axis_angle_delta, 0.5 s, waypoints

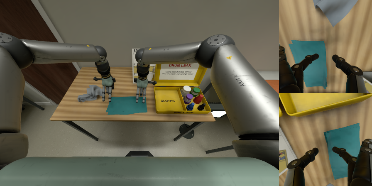R 585 -17 85, 2 1 -100, -99 14 -2, 37, tips 0 -28 145, 23 99 132, 0 26 146, -23 102 129. L 590 219 89, -2 0 -100, 99 -13 -2, 36, tips 0 28 145, 23 -102 129, 0 -26 147, -23 -102 129. Base. Head 0 52. Camera 131 2 649, 61 0 -79, 0 -100 0

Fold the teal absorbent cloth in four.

right position: -4.6 4.8 -0.7; rotation: 0.07 -0.14 -0.99 34.4; gripper: 3.7; thumb: 0.0 0.0 0.0; index: 0.0 0.3 -0.3; middle: 0.0 0.0 0.0; ring: 0.0 0.0 0.0
left position: -0.6 -5.0 -0.7; rotation: -0.02 0.09 -1.00 34.2; gripper: 3.6; thumb: 0.0 0.0 0.0; index: 0.0 0.0 0.0; middle: 0.0 0.0 0.0; ring: 0.0 0.0 0.0
base: 0.0 0.0 0.0
